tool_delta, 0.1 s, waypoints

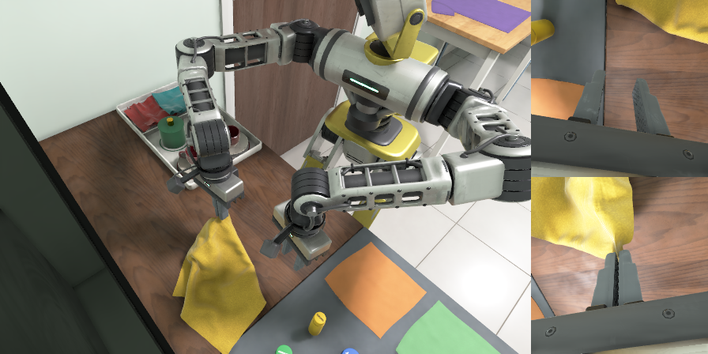R -64 648 443, 6 99 -9, -70 11 70, 2. L 88 635 333, -2 100 -1, -54 0 84, 31. Base. Camera 750, 4 76 65, 100 -5 0

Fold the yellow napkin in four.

R487514487501499501502 L499505502500499499500 B500500500
